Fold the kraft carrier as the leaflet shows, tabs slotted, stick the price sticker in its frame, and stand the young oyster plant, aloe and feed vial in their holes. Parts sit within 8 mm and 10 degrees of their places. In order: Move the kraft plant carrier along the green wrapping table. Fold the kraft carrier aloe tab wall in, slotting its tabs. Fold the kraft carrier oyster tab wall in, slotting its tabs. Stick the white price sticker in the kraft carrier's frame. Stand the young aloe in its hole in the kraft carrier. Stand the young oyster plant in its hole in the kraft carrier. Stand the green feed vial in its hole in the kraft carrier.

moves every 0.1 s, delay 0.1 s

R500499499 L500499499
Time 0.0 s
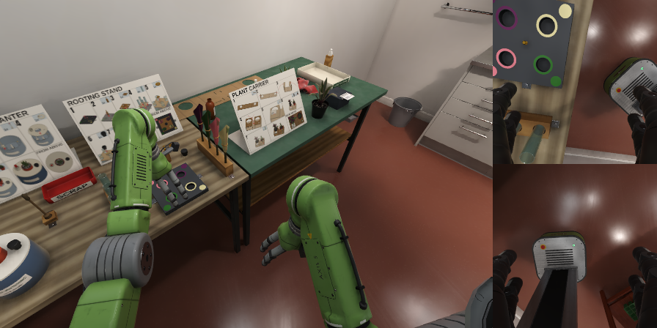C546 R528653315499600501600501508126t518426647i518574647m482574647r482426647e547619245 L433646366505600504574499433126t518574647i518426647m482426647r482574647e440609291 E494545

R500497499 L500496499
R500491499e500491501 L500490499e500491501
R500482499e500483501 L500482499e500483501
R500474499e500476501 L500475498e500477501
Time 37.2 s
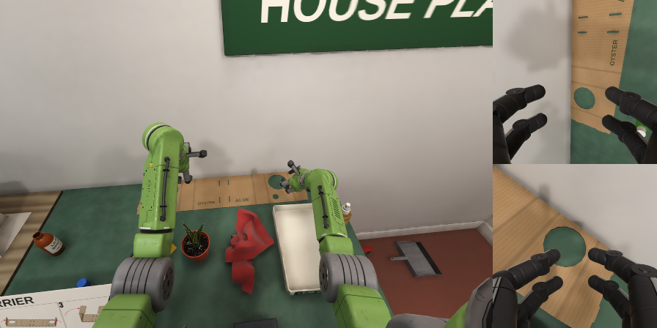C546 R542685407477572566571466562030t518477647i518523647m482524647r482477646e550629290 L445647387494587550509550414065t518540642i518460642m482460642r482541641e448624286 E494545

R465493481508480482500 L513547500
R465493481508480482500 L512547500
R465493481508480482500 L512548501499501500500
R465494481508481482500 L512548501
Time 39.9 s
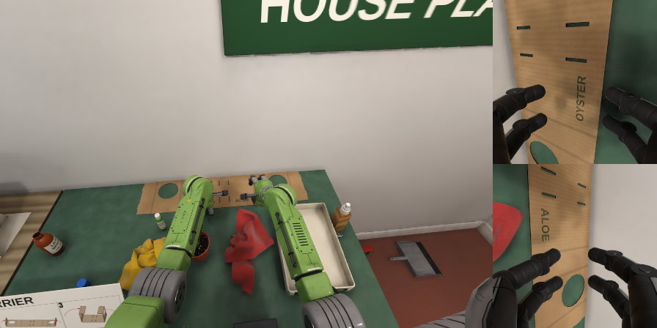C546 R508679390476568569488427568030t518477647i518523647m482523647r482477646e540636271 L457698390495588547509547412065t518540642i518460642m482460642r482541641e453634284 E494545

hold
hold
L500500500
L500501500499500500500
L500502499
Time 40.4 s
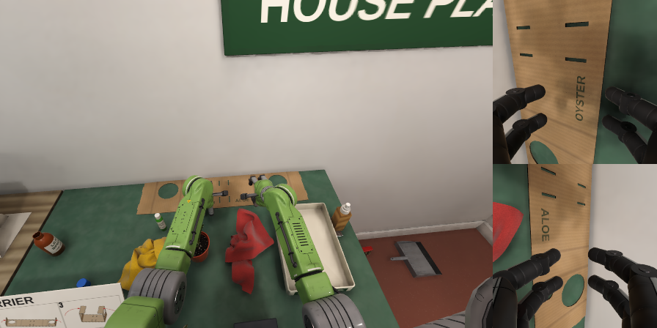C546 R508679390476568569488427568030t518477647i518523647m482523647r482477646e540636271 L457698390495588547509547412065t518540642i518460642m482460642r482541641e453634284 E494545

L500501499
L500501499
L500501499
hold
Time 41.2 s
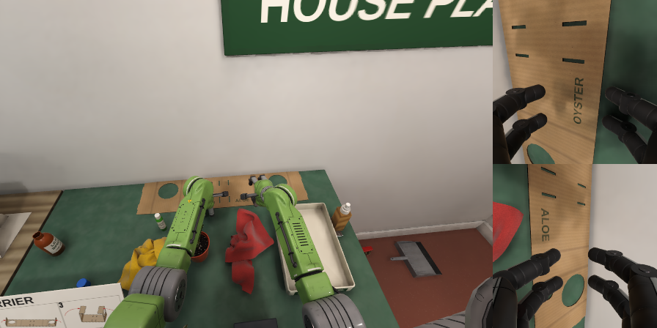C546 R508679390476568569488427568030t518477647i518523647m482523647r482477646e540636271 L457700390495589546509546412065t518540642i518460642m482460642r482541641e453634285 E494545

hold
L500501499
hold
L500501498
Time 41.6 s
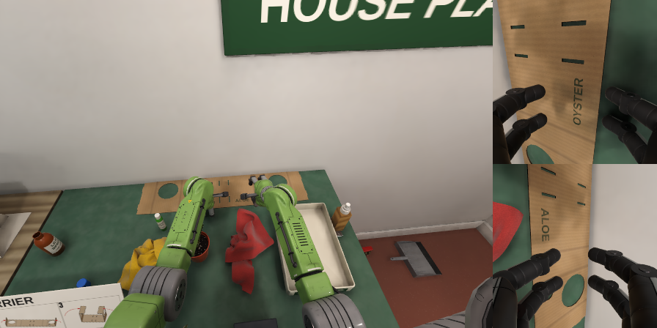C546 R508679390476568569488427568030t518477647i518523647m482523647r482477646e540636271 L457701390495589546509546412065t518540642i518460642m482460642r482541641e453633285 E494545

L499502498
hold
L499503499t500502501
hold
L500499499r500500501
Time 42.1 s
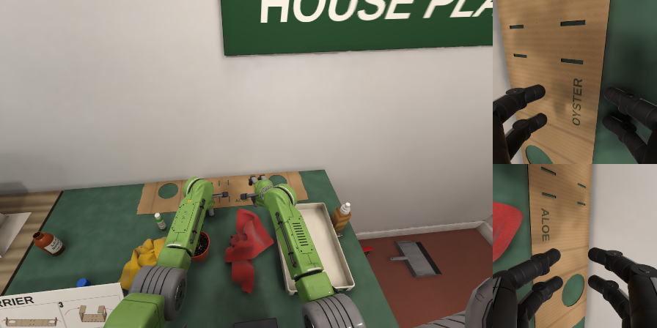C546 R507679390476568569488427568030t518477647i518523647m482523647r482477646e540636271 L457701391495589546510546412063t518539641i518460642m482460642r482540641e452633285 E494545

Lt500503501
hold
hold
hold
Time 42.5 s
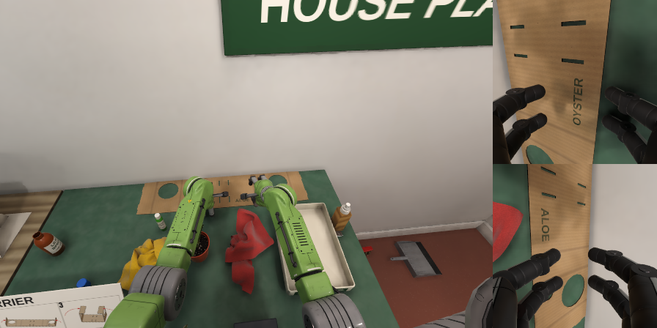C546 R508679390476568569488427568030t518477647i518523647m482523647r482477646e540636271 L457700390495589546509546412064t518540642i518460642m482460642r482541642e453633285 E494545

hold
Lt500503500
L499501500501500501500
L499501502
L499501502
L499502503501500500500t500502501
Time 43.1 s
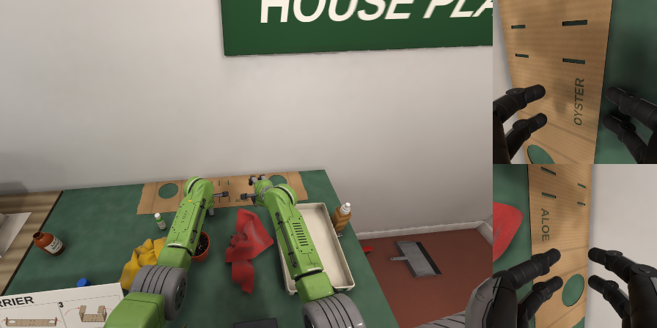C546 R507679390476568569488427568030t518477647i518523647m482523647r482477646e540636271 L457700391495588547509547412065t518541642i518460642m482460642r482541642e453633286 E494545

L499502503
L499502503
hold
L499501502
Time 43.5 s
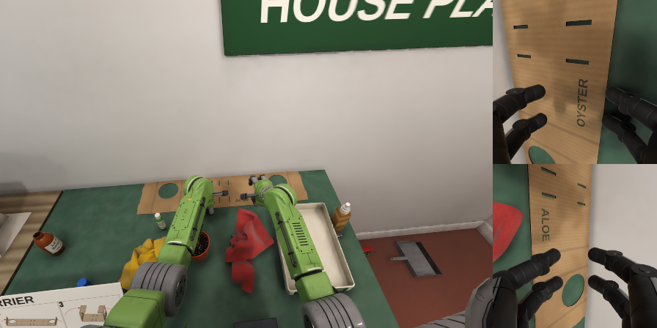C546 R508679390476568569488427568030t518477647i518523647m482523647r482477646e540636271 L457701393495588547509547412065t518541642i518460642m482460642r482541642e453632287 E494545

L499501502
L499502503t500502501
L499502502
L499502502
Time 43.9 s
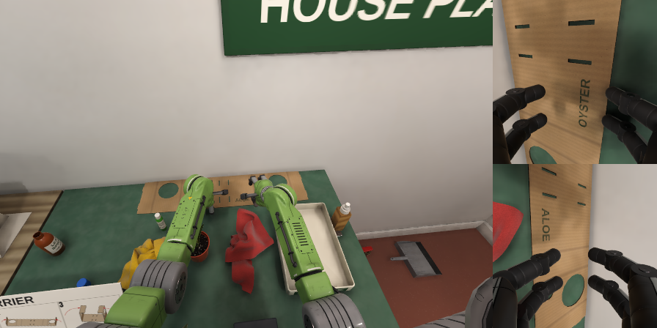C546 R507679390476568569488427568030t518477647i518523647m482523647r482477646e540636271 L457700394495588547509547412065t518541642i518460642m482460642r482541642e453632288 E494545

L499502502t500502501
L499502502r500500499
L499502502
L499501503
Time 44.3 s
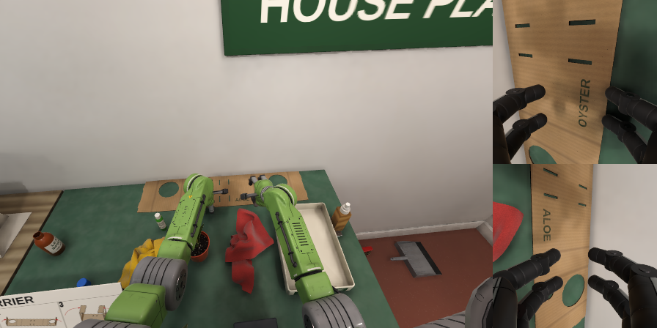C546 R507679390476568569488427568030t518477647i518523647m482523647r482477646e540636271 L457700394495588547509547412065t518540642i518460642m482460642r482540642e453631289 E494545

hold
L499502502
L499502502r500500501
L499502503
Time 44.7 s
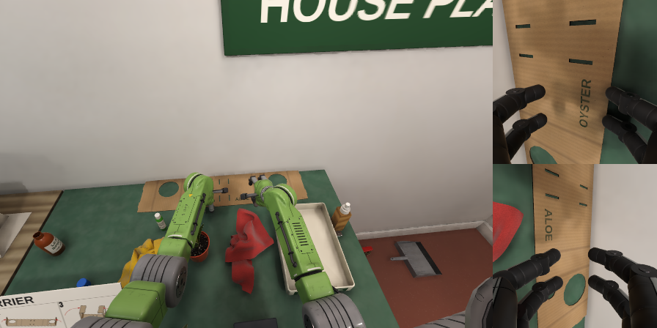C546 R507679390476568569488427568030t518477647i518523647m482523647r482477646e540636271 L457700395495588547509547412065t518541642i518460642m482460642r482541641e453630290 E494545

L499502503
L499502503t500501501r500499500
L499502503
L499502504r500497500
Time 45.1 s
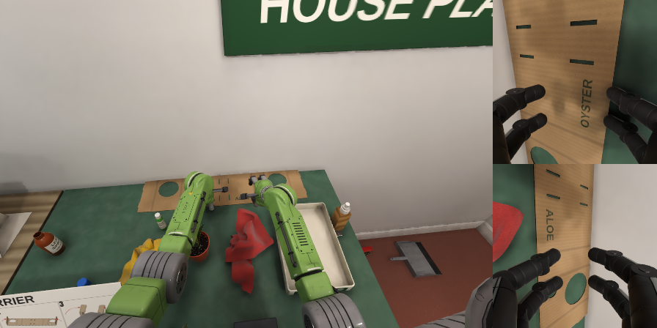C546 R507679390476568569488427568030t518477647i518523647m482523647r482477646e540636272 L457700397495588546509547412066t518542642i518460642m482460642r482543642e453629292 E494545

L499502504
L500500500500500500500t500499500
L500502499501500500500r500495500
Lt500499500r500495500
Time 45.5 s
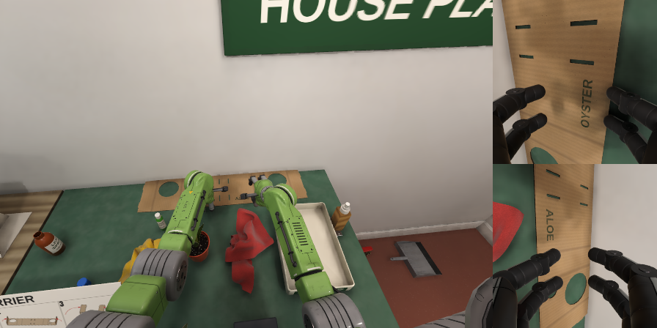C546 R507679390476568569488427568030t518477647i518523647m482523647r482477646e540636272 L457700396495589545509545411066t518541642i518460642m482460642r482542642e453628293 E494545

Lt500499500
Lr500495501
hold
Lr500495501
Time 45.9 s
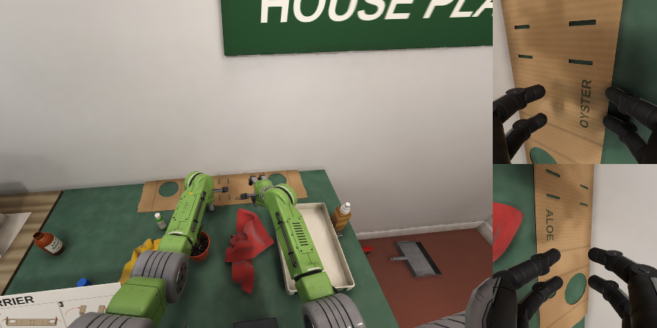C546 R507679390476568569488427568030t518477647i518523647m482523647r482477646e540636272 L457700396495589546509546412065t518540642i518460642m482460642r482541642e453629292 E494545

L499500502502500500500
L499499504
L499496504
L499494504r500494501
L499491503r500492500
L499488503
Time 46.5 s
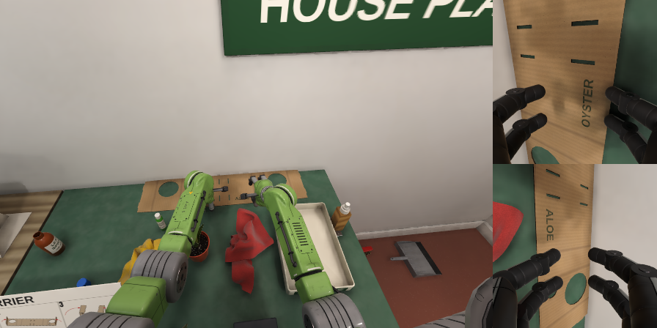C546 R507679390476568569488427568030t518477647i518523647m482523647r482477646e540636271 L457700397495589546509546412065t518541642i518460642m482460642r482544643e453629292 E494545

L499484503r500490499
L499481504r500489499
L499479505t500498499r500488498
L499477507r500487498
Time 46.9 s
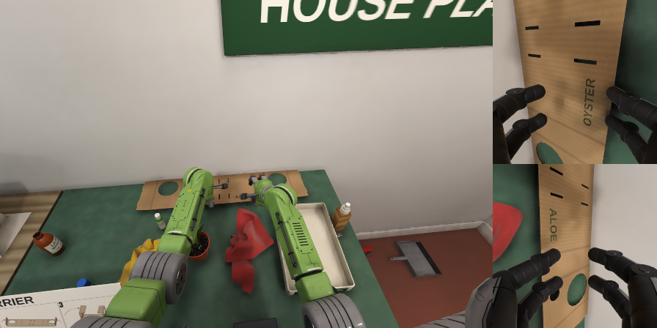C546 R507679390476568569488427568030t518477647i518523647m482523647r482477646e540636271 L457695397495589546509546412066t518541642i518460642m482460642r482544643e453629292 E494545

L499476509
L498476511r500487498
L498477512t500498500r500486498
L498479512r500485498
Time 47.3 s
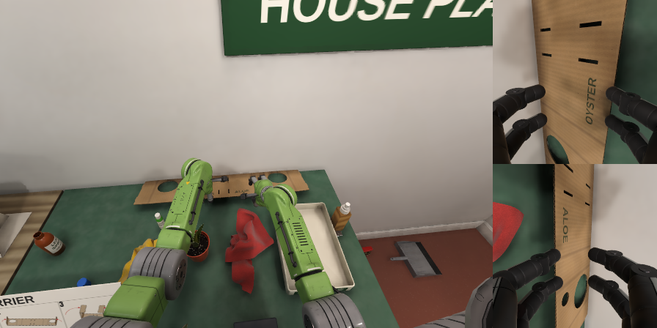C546 R507679390476568569488427568030t518477647i518523647m482523647r482477646e540636272 L456687399495589546509546412065t518541642i518460642m482460642r482545642e453626294 E494545

L499484510r500485499
hold
L499498504t500500501r500486500
Lt500501501
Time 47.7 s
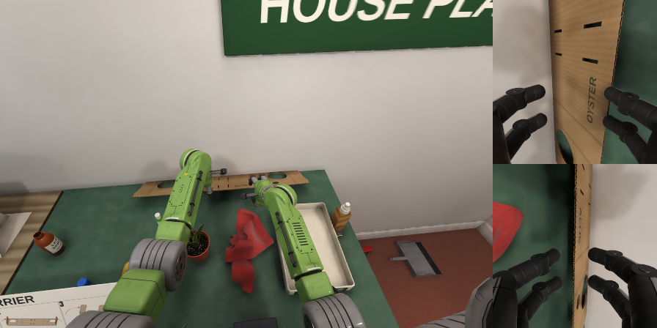C546 R507679390476568569488427568030t518477647i518523647m482523647r482477646e540636272 L456681402495589546509546412063t518539641i518460642m482460642r482541641e453623296 E494545

Rt500501500m500499500
R499503504i500498499m500497499r500502499 Lr500486499
R499508511t500509498i500488497m500487496r500512497 Lt500502500
R498511516t500503500i500498500m500497500r500502500
R498513516t500507498i500492498m500491498r500508498 Lr500485499
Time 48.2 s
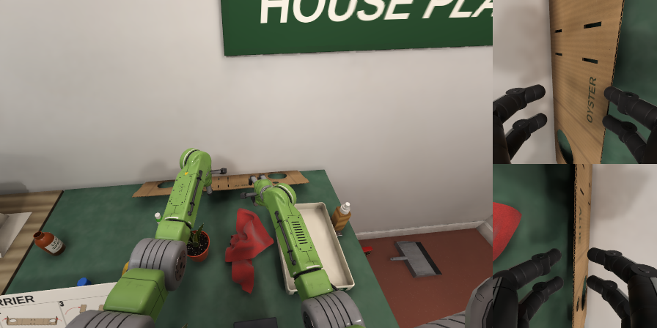C546 R507680392476568569488427567025t518479646i518520646m482520646r482480646e540636274 L456680402495589546509546412064t518539642i518460642m482460642r482541642e453623297 E494545

R497511515501500501500t500498501i500504502m500504502r500496502
R497511513i500503501 Lt500501500
R497510511
R497510510 Lt500499500
